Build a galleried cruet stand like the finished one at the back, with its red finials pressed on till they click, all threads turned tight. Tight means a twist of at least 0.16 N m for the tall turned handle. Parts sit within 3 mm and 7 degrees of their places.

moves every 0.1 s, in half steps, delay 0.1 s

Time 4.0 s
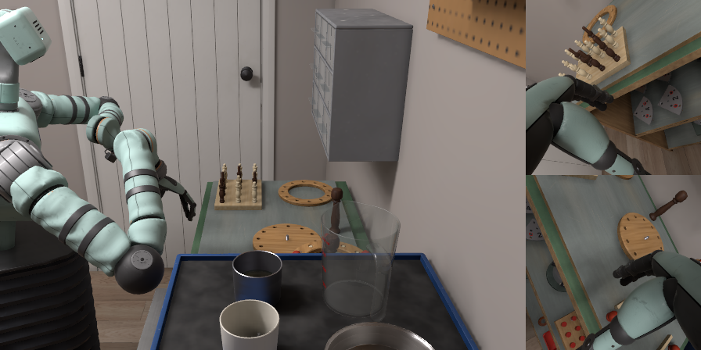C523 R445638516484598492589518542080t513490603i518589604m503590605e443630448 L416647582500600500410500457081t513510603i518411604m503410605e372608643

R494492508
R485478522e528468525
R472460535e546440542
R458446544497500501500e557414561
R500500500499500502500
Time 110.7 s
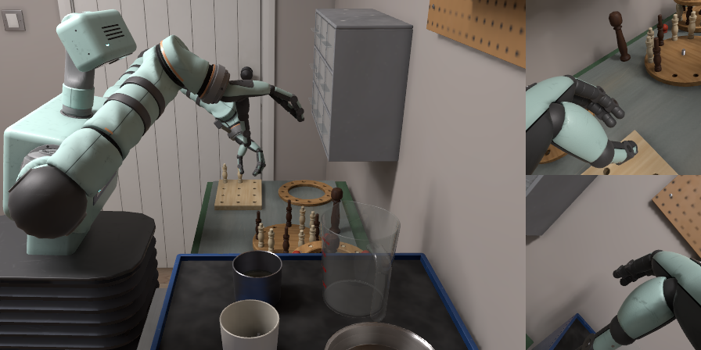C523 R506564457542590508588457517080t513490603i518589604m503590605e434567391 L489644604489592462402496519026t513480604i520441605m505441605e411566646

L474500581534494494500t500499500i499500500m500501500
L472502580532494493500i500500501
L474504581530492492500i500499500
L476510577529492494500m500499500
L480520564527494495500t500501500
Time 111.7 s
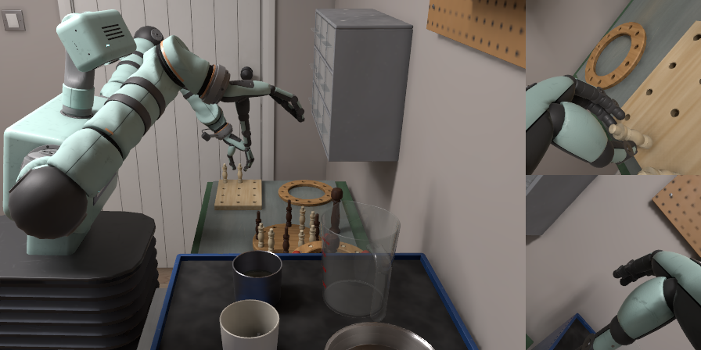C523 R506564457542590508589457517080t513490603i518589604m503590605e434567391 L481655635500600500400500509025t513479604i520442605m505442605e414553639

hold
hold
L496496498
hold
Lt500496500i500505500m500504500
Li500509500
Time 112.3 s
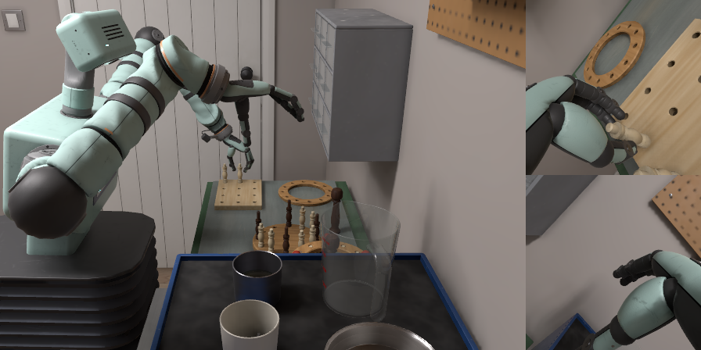C523 R506564457542590508588457517080t513490603i518589604m503590605e434567391 L481655635500600500400500509025t513479604i520442605m505442605e414553638

Lt500496500i500505500m500504500
Lt500496500i500505500m500505500
Li500503500
Lt500497500m500505500
Lt500496500
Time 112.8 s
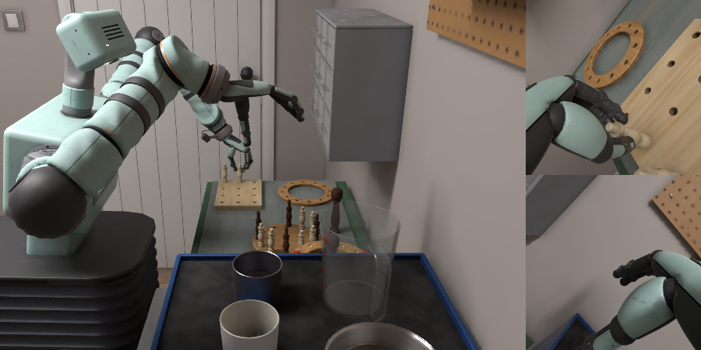C523 R506564457542590508588457517080t513490603i518589604m503590605e434567391 L481655635500600500400500509012t513474604i520450605m505449605e414553638

Lt500497499m500501499
Lt501493498i499503499m500502499
Lt501490497i499505498m500504498
hold
Lt501490497i499506498m500505498
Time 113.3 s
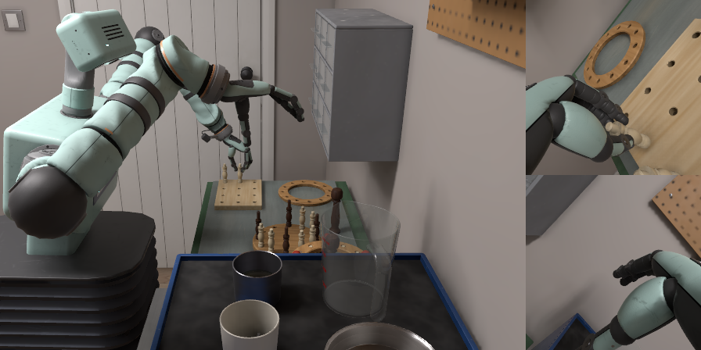C523 R506564457542590508588457517080t513490603i518589604m503590605e434567391 L481655635500600500400500509010t513472604i520451605m505450605e414553638

Le517490488
hold
L499488497e512488488
L498466499e476490499
L502452487500502500500e446504516
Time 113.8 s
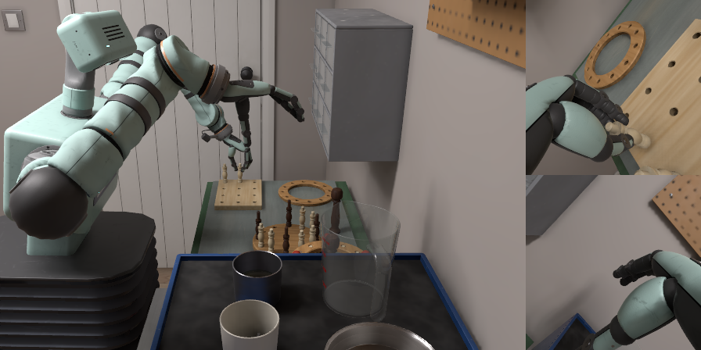C523 R506564457542590508589457517080t513490603i518589604m503590605e434567391 L481654635500600500400500509009t513472604i520451605m506450605e414550636

L513452460500510500500e457510515
L522462433500520500500e489508508
L529480416500524500500e513520511
L532494407500524500500e519546525
L532498402500526500500e511588545
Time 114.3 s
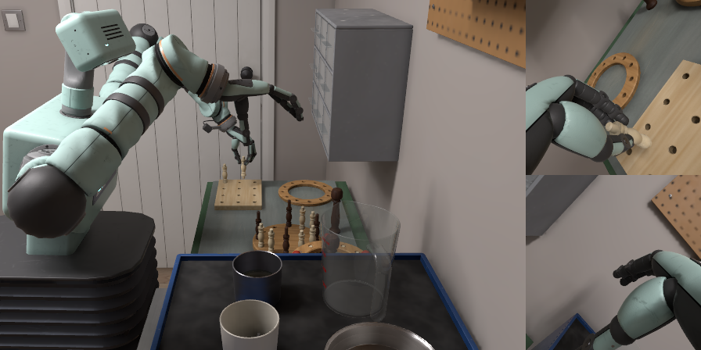C523 R506564457542590508589457517080t513490603i518589604m503590605e434567391 L487645619499600500403499524009t513472604i520451605m506450605e411555640

L532496407498526499500
L530494410498524499500
L532494411499524497500
L533496405499526497500
L534496403500528500500
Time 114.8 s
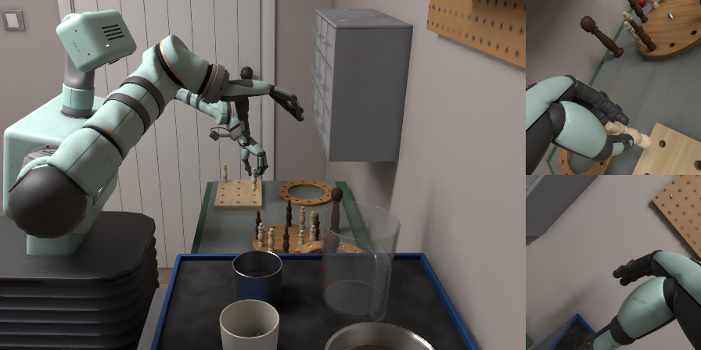C523 R505564458543590508588457517080t513490603i518589604m503590605e434567391 L496644593500600500411500546009t513472604i520451605m506450605e420595649

L533496405500526500500
L531496404500526500500
L530496406500526500500
L530498410498524499500
L529504418499524497500
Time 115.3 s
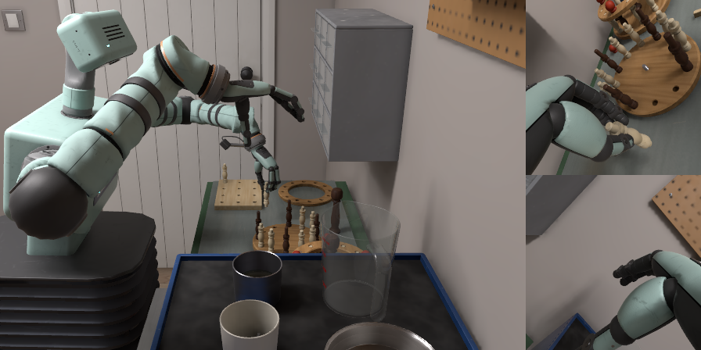C523 R506564457542590508588457517080t513490603i518589604m503590605e434567391 L505644567499600500426499567009t513472604i520451605m506450605e444610637

L523514435499520497500
L510526465
L501528489
L497514501
hold
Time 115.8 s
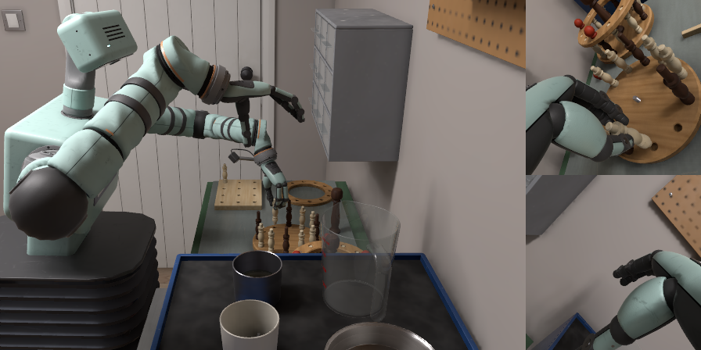C523 R506564457542590508588457517080t513490603i518589604m503590605e434567391 L509650555500600500433500575009t513472604i520451605m506450605e449616630

L497496501500500500500
hold
L497498501
L498502504
L498506504
L497508501
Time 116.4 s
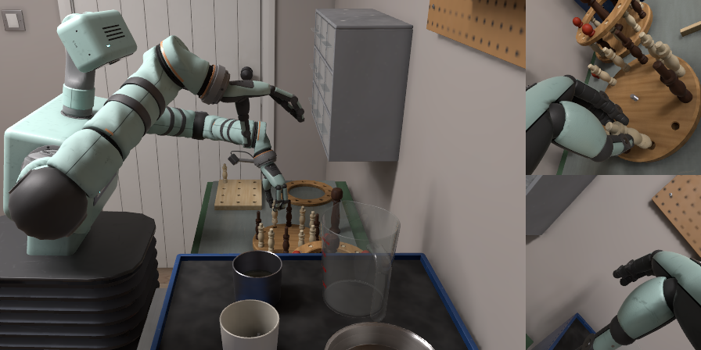C523 R506564457542590508588457517080t513490603i518589604m503590605e434567391 L509651555500600500433500575009t513472604i520451605m506450605e449617630

L497508501
L497508501
L498506499t500494498i500503499m500503499
L498504499t500499500i500501500m500501500
L497502501t500501500i500499500m500499500
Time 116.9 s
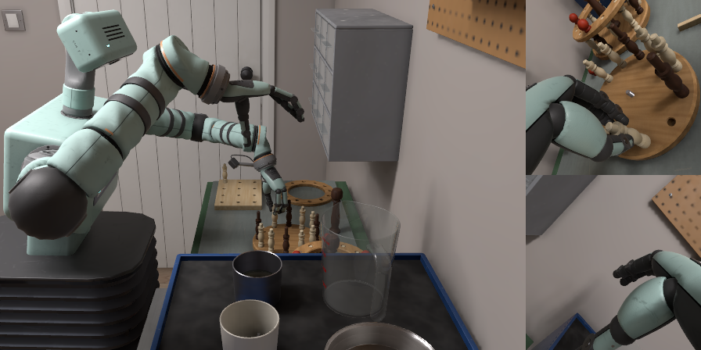C523 R506564457542590508588457517080t513490603i518589604m503590605e434567391 L509654555500600500433500575010t513472604i520451605m506450605e448618630

Lt500501500i500498500m500498500
Lt500502500i500497500m500497500
Lt500502500i500497500m500497500
Lt500506500i500493500m500494500
Lt500504500
